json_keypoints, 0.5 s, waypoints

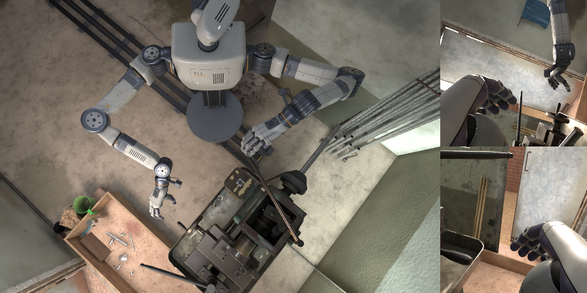R 688 -209 205, 51 25 -82, 72 -64 26, 69, tips 15 5 124, 21 89 125, 4 89 126, -12 90 122, -28 91 109. L 459 160 525, 54 -22 -81, -14 93 -34, 70, tips 15 -4 124, 21 -89 126, 4 -89 125, -13 -90 121, -28 -92 108. Camera 616 36 1408, -18 0 -98, 2 100 0
{"right": {"points": [626.0, -239.5, 303.6, 655.1, -180.7, 193.7, 720.0, -237.9, 216.7], "thumb": [14.8, 4.6, 124.0], "index": [21.3, 89.2, 125.4], "middle": [4.1, 89.0, 125.5], "ring": [-12.2, 89.6, 121.7], "little": [-27.6, 91.0, 108.6]}, "left": {"points": [394.7, 186.3, 622.6, 452.8, 202.0, 509.5, 465.8, 118.5, 540.3], "thumb": [14.9, -4.3, 124.4], "index": [20.8, -89.0, 125.6], "middle": [4.2, -89.3, 125.1], "ring": [-12.7, -89.8, 121.5], "little": [-28.0, -91.6, 108.4]}}

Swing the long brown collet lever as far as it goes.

{"done": true}
